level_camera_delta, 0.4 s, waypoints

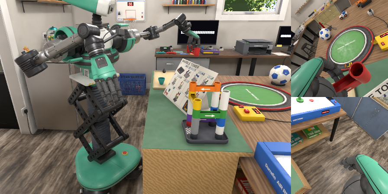R -112 264 695, 15 94 31, 36 24 -90, 96, tips 15 -12 123, 21 106 124, 4 106 125, -13 107 122, -28 104 102. L 329 239 1419, -1 100 0, -97 0 -23, 21, tips 15 -28 124, 24 -64 125, 6 -64 125, -10 -43 56, -22 -42 51. Base. Camera 1338, 0 38 92, 100 0 0

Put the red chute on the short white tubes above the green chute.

R500500500500500500500 L517498349499520499485t503475491i498513496m499512495r500501500l500500500
